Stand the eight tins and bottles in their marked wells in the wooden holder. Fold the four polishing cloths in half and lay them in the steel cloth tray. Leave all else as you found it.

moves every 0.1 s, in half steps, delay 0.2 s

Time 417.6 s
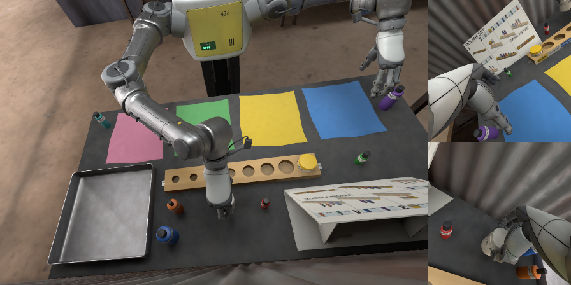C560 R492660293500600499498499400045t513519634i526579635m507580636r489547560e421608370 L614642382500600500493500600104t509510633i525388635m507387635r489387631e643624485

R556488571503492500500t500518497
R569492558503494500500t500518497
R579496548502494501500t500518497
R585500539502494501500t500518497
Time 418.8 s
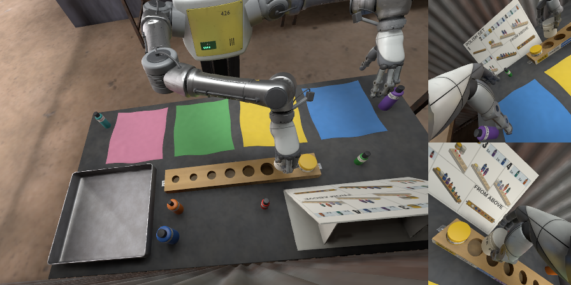C560 R541659323499600501511501401045t513519634i526579635m507580636r489547560e452603373 L614643382500600500493500600104t509510633i525388635m507387635r489387631e643623485

R505528506t499518497
R500526503t499518497
R499522502t499518497
R498514503t499518497
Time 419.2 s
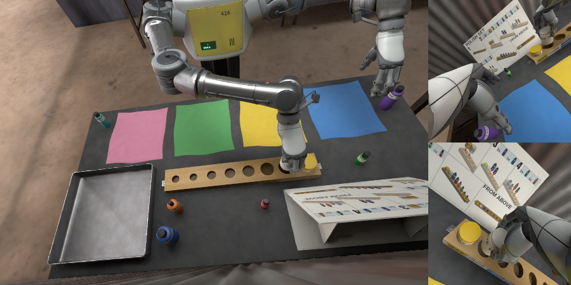C560 R545665324499600500511500401045t513519634i526579635m507580636r489547560e458606374 L614642382500600500493500600104t509510633i525388635m507387635r489387631e643623485

R498508503t499518497
R496502502t499518497
Rt499518497
Rt499518497
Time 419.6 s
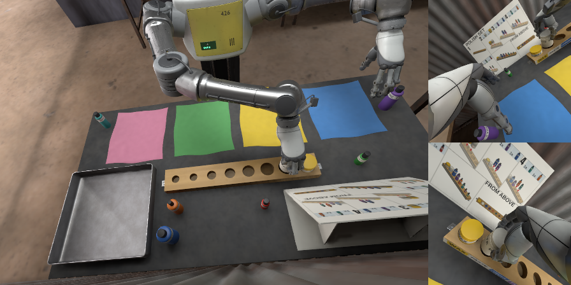C560 R546668324500600500511500401045t513519634i526579635m507580636r489547560e458608374 L614643382500600500493500600104t509510633i525388635m507387635r489387631e643623485

Rt499518497
Rt499518497
Rt498518497
R496498502t498518497
R497500500t498518496e504514501
R497504500t498518496
R496506502t498518497
R496508502t498518497
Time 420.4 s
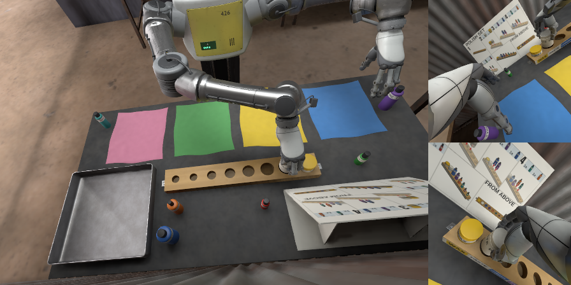C560 R545669324500600500511500401045t513519634i526579635m507580636r489547560e458609373 L614643382500600500493500600104t509510633i525388635m507387635r489387631e643623485

R498508503t498518497
R498510503t498518497
R499510502t498518497
R499510502t498518497m500491498
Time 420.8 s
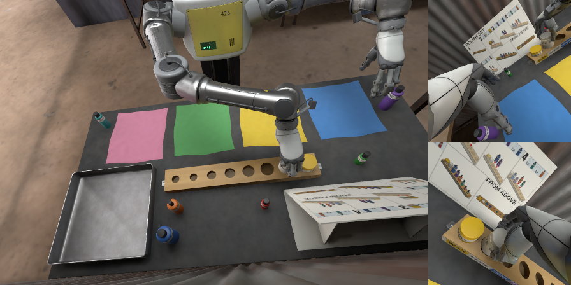C560 R545671324500600500511500401045t513519634i526579635m507580636r489547560e458611373 L614642382500600500493500600104t509510633i525388635m507387635r489387631e643623485

R498508503t498518497
R496508502t498518496
R496506502t498518496
R498504503t498518496
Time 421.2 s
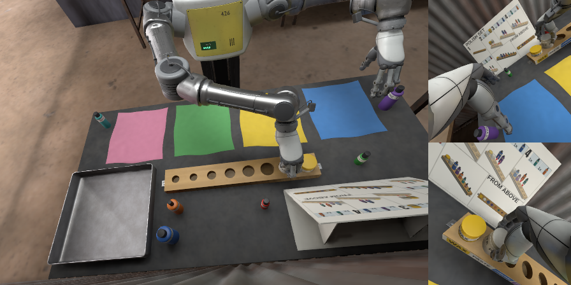C560 R545674324500600500511500401045t513519634i526579635m507580636r489547560e458612373 L614643382500600500493500600104t509510633i525388635m507387635r489387631e643623485

Rt498518497
Rt498518497
Rt498517497
Rt497518496
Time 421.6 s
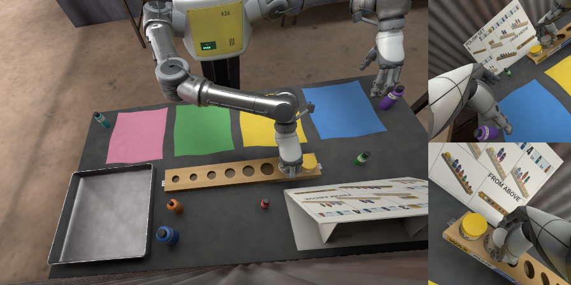C560 R545675324500600500511500401045t513519634i526579635m507580636r489547560e458613373 L614643382500600500493500600104t509510633i525388635m507387635r489387631e643623485

R497498500t498514498i499493499m500492498
Rt499505499i500497499m500497499
Rt500499500i500501500m500501500
hold
R498498503i500501500m500501500
Rt500499500i500501500m500501500
Rt500498500i500503500m500503500
Rt499494500i500507500m500508500r500499503
Rt499492500i500510500m500510500r500499505
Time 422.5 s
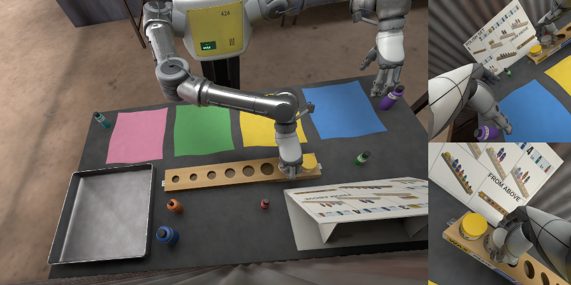C560 R545675324500600500511500401049t513517634i526581635m507582636r489547560e458613373 L614643382500600500493500600104t509510633i525388635m507387635r489387631e643623485

Rt499495500m500507499r500499506
Rr500499506
Rr500499505
Rr500498504
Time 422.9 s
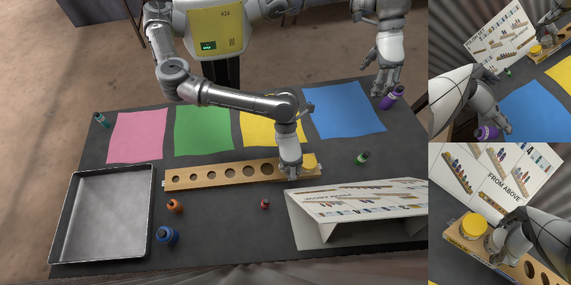C560 R545675324500600500511500401066t512510634i526591635m507592635r489546566e458613373 L614643382500600500493500600104t509510633i525388635m507387635r489387631e643623485

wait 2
Rr500500501
Lr500507501
Lr499535497
Li501500500r499565471
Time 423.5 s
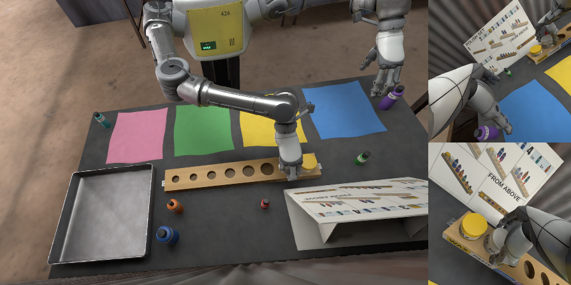C560 R545675324500600500511500401066t512510634i526592635m507592635r489544571e458613373 L614643382500600500493500600104t509510633i525388635m507387635r489387631e643623485

Lr500557448
Lr500530447
Lr501506473
Lr501501492
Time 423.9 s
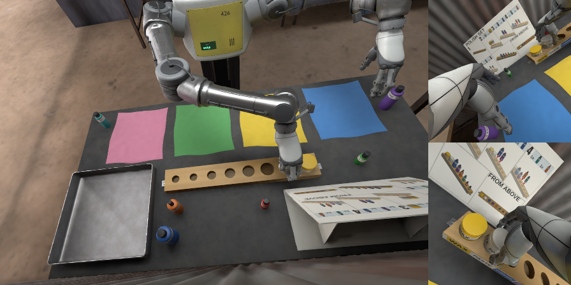C560 R545675324500600500511500401066t512510634i526592635m507592635r489544571e458613373 L614643382500600500493500600104t509510633i526388635m507387635r488451603e643623485

Lr501500496
R498496503
R498488503
R497476500 Lr500500499
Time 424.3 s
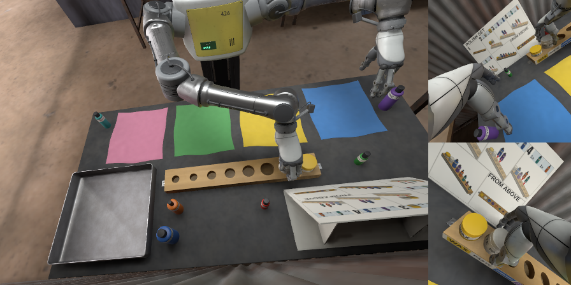C560 R545675324500600500511500401066t512510634i526592635m507592635r489544571e458613373 L614643382500600500493500600104t509510633i526388635m507387635r489457575e643623485

R497464500
R493454500
R483448496
R468450487 L500498503t501496501i500504501m500503500
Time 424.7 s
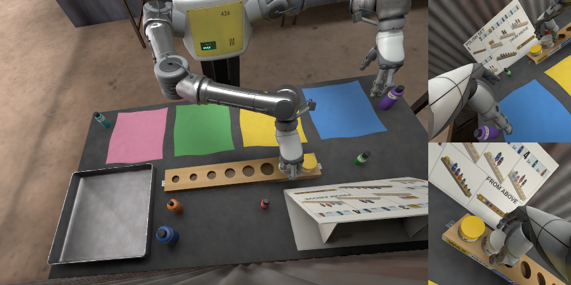C560 R545671324500600500511500401066t512510634i526592635m507592635r489544571e458610373 L614643382500600500493500600104t509510633i526388635m507387635r489457572e643623485

R449458479 L505498503i500502500m500501500
R433468470 L514500505t500491502i500504501m500504500r500500498
R419476466 L527502507500498500500t500498500i500502500m500502500r500500499
R413478461 L542506510500496500500t501497500i500505500m500505500
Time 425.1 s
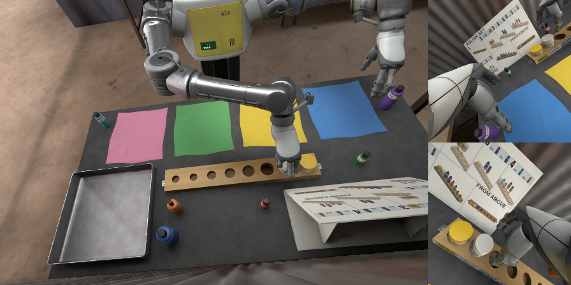C560 R539661321500600500511500401066t512510634i526592635m507592635r489544571e451605372 L615643382500600500493500600101t509507634i526391636m506389635r489457572e643624485

R411480460 L554506511t500499499m500505500r500500501
R411480460 L560508512500496500500t501496499i500504499m500507500
R411480460 L561508513501496498500i500504500
R410482457500502500500e441508500 L562508512500496497500t501496500i500505500m500505500
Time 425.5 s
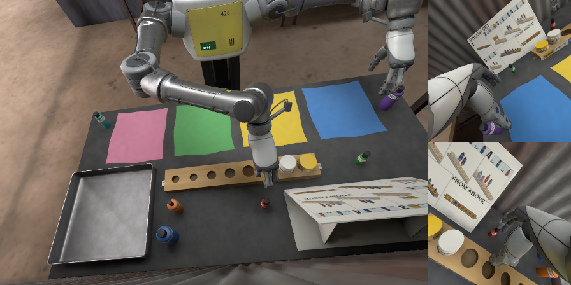C560 R521657312500600500511500401066t512510634i526592635m507592635r489544571e436603370 L624644383499600500491500600091t510502634i526396636m506394635r489457571e643629487

R410486457500506500500 L562508512500496497500t501494500i500506500m500505500
R412490455500508500500 L562508512501496498500t501494500i500505500m500505500
R413490454500510500500 L562508512501496498500t501495500i500505500m500505500
R414492452500512500500 L558510511498496499500t501495500i500505500m500505500
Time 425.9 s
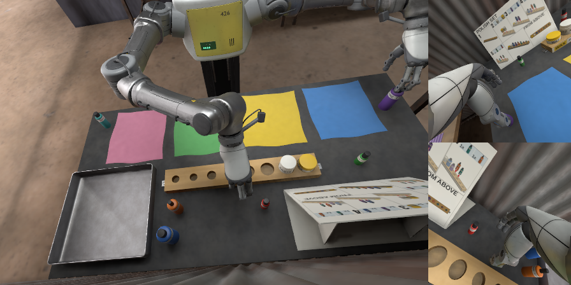C560 R502653303500600500510500400066t512510634i526592635m507592635r489544571e422603370 L638646385500600500488500599080t511497634i526402635m506401635r489457571e642634490

R414492452500512500500 L549516510498496499500t500498500i500501500m500501500
R413492454500512500500 L538524509501496498500t500492500i500503500m500503500r500500499
R411492453498514499500 L524534507t500499500i500501500r499500500
R411494453498514499500i500501500 L511542505t500495500i500503500m500503500r500500499
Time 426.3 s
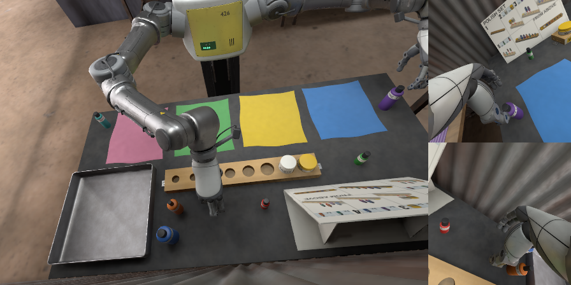C560 R484652292500600500502500400066t512510634i526592635m507592635r489544571e413603372 L651649387499600500486500599068t512491634i526407635m506406635r489457571e642637492

R414494452500512500500 L503546502t500501500i500501500r500500501
R414492452499512502500 L499546502
R414492455497512500500 L498542503t500501500i500501500m501502500
R419498458497512500500 L498538503m501500500
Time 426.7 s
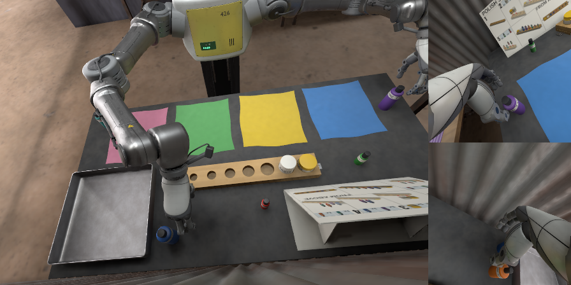C560 R465651281501600501492501400067t512510634i526592635m507592635r489544571e408604373 L655658388500600501485499599062t512487634i526409635m506409635r489457571e641641494

R430508464500510500500 L496532502t500495500i500503500m500502500r500500499e497510505
R446520472500508500500 L499530502t500499500i500501500
R464534482 L499526502i500501500
R480546491497502500500t500501500i500499500m500499500 L498520503
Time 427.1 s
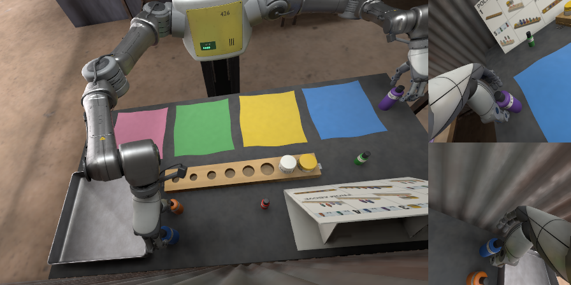C560 R448651272501600501484501401067t512510634i526592635m507592635r489544571e408605372 L655667388500600501485499599061t512487634i526410635m507410635r489457572e639645496

R491550499 L498510503r500500501
R498550503t500502500 L497504500
R500544503t500506500i499497500m500497500r500500499 L497500500
R498540503t500501500i500499500m500499500r500499500
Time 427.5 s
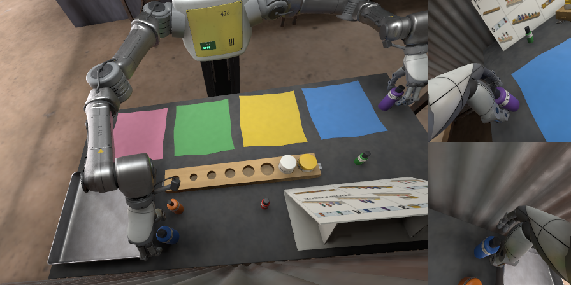C560 R443659269501600500481500402066t512510634i526592635m507592635r489544571e407610372 L655672388500600501485499599059t512487634i525411635m507411635r489457571e639647497

R498532503t500499500
R498524503m500501500
R498516503
R498508503r500501500
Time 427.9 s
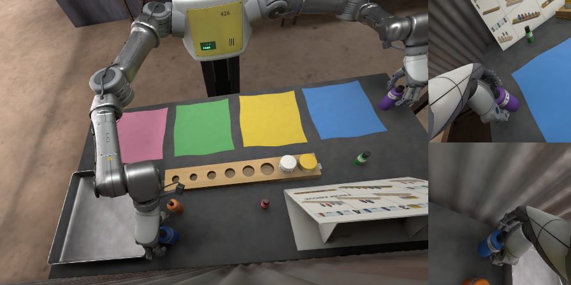C560 R443669269500600500481500402062t512512634i526590635m507590635r489543571e407615372 L655673388500600500485500599060t512487634i525411635m507411635r489457572e639647496

hold
hold
Rt500502500i500498500m500499500 Lt500499500i500501500m500501500
Rt501505500i500495500m500495500 Lt501495500i500505500m500505500
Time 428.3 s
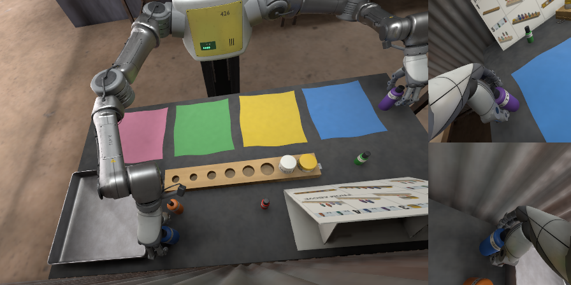C560 R443672269500600500481500402063t512511634i526591635m507590635r489544571e407616372 L655673388500600500485500599060t512487634i525411635m507411635r489457572e639647496

hold
Rt501505500i500495500m500495500 Lt501495500i500505500m500505500
Rt501504500i500495500m500495500 Lt501496500i500505500m500505500
Rt501504500i500495500m500495500 Li500505500m500505500
Rt501504500i500495500m500495500 Lt500497500i500505500m500505500
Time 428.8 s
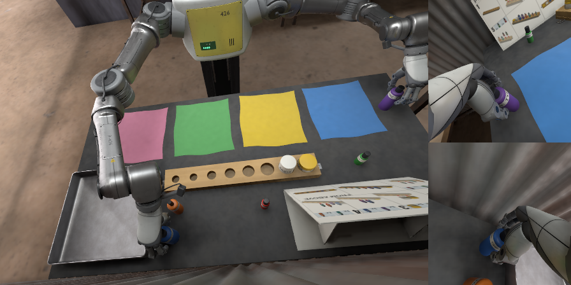C560 R443672269500600500481500402052t513517634i526585635m507585635r489544571e407616372 L655673388500600500485500599049t513482634i525417635m507417635r489457572e639647496

Rt501504500i500495500m500495500 Lt500497500i500505500m500505500
Ri500495500m500495500 Lt500497500i500505500m500505500
Rt500499500i500495500m500495500 Lt501497500i500505500m500505500
Rt500502500i500499500m500499500 Lt500500501i500502500m500505500
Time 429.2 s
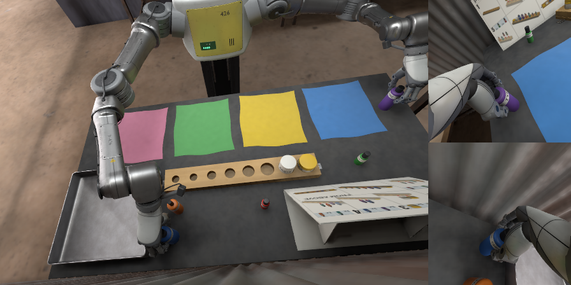C560 R443672269500600500481500402042t514520634i526578635m507579635r489544571e407616372 L655673388500600500485500599039t514478634i525423635m506423635r489457572e639647496

Rt501510499i499497499m500497499r500500498 Li500501500m500501500
Rt502518497i499495499m500495498r500500497 L498498503t500493499i500503499m500502499r500500499
Rt501518496i499492498m500493497r500500497 Lt501485497i499506499m500504498r500500497
Rt501518496i499490498m500491497r500500497 Lt501487497
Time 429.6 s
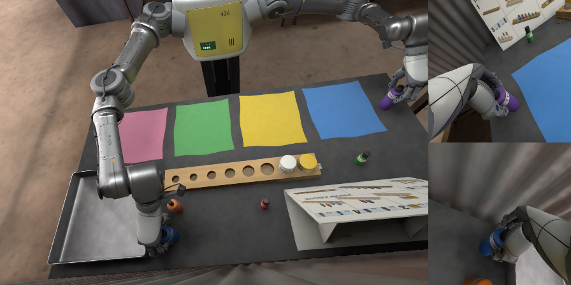C560 R443672269500600500481500402040t514521634i526577635m507578635r489544570e407616372 L655673388500600500485500599037t514479635i526425636m506426636r489457572e639647496

Rt501517496r500500497 Lt501487497i499508498m500507498r500500497
Rt501517497r500500497 Lt501487497i499509498r500500497
Rt501517497r500500497 Lt501487497r500500497
Rt501518497r500501497 Lt501486497m500507498r500500497
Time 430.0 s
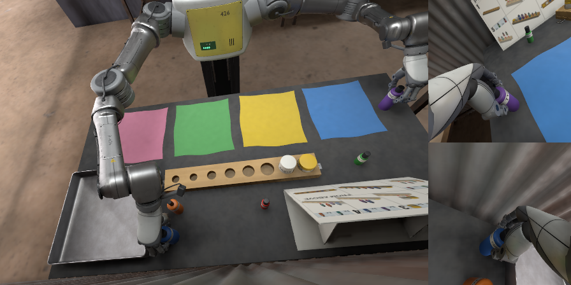C560 R443672269500600500481500402039t514522634i526577635m507577635r489544566e407616372 L655673388500600500485500599034t514476634i526426635m507427635r489457568e639647497

Rt501518496r500501497 Lt501486497r500499497
Rt501518496r500501497 Lt501485497r500499497
Rt501518496 Lt501485497r500499497
Rt501518496r500501498 Lt501485497i499509498r500499497
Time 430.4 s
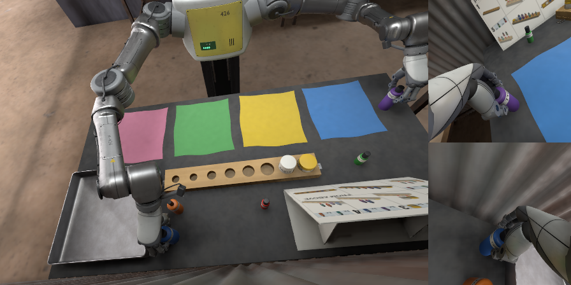C560 R443672269500600500481500402039t514522634i526577635m507577635r489545563e407616372 L655673388500600500485500599034t514476634i526426635m507427635r489456564e639647497

Rt501518496 L498496503t501484497
Rt501518496r499501499 L497494505t501484497m500508498r500499499
Rt501518496 Lt501483496r500499499
Rt501518496 Lt501483496m500508497
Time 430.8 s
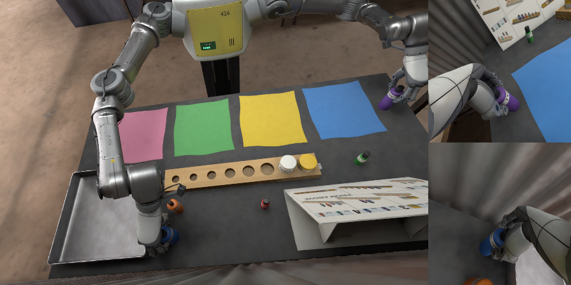C560 R443672269500600500481500402039t514522634i526577635m507577635r489546560e407616372 L655673388500600500485500599034t514476634i526426635m507427635r489455561e639647497

Rt501518496 Lt501482496
Rt501518496 Lt501482496i498510498
R499496502t501518496 Lt501482496
R499490502t501518496 Lt501482496
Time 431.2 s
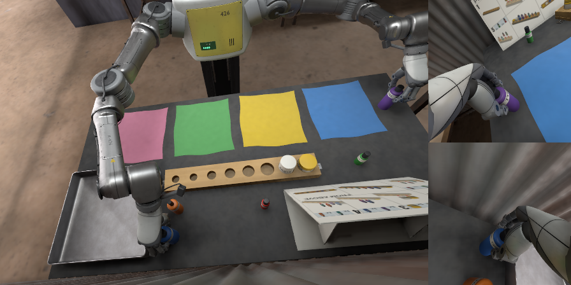C560 R443672269500600500481500402039t514522634i526577635m507577635r488546560e407616372 L655672388500600500485500599033t514476634i526426635m507427635r489454560e639647497

R498482503t501518496 Lt501482496
R498468503t501518496 Lt501482496
R501458506t501518496 Lt501482496
R511454508t501518496 Lt501482496
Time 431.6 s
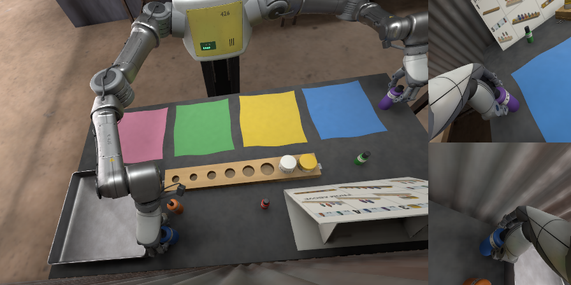C560 R443670269500600500481500402039t514522634i526577635m507577635r488546560e407615372 L655673388500600501485499599033t514476634i525426636m507427635r489454560e639647497

R526454511500498500500t501518496 Lt501482496
R543458515500496500500t501518496 Lt501482496
R558464518500494500500t501518496 Lt501482496
R570468522502494501500t501518496 Lt501482496
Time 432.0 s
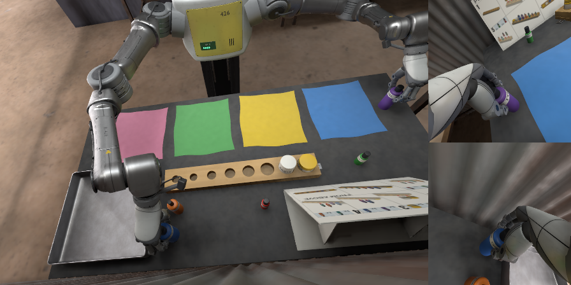C560 R447660270500600500482500402039t514522634i526577635m507577635r488546560e408610372 L655672388500600500485500599033t514476634i525426636m507427635r489454560e639647497

R574472527502494501500t501518496 Lt501482496
R575474535500492500500t501518496 Lt501482496
R570480544500492500500t501518496 Lt501482496
R566484556500492500500t501518496e507498500 Lt501482496
